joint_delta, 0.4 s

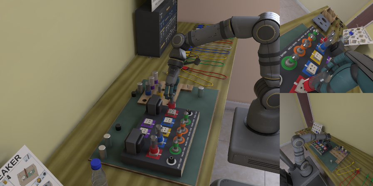R joints -18 7 -22 108 43 68 -101, 426 89 145, 0 0 -100, 18 98 0, 21, tips 13 23 105, 18 56 105, 3 56 105. Torso joints 460. Base. Camera 194 988 781, 32 -77 -55, -94 -35 -5

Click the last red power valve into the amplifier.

R504508501505509502475485t501510497i499493498m500497499 B500500500
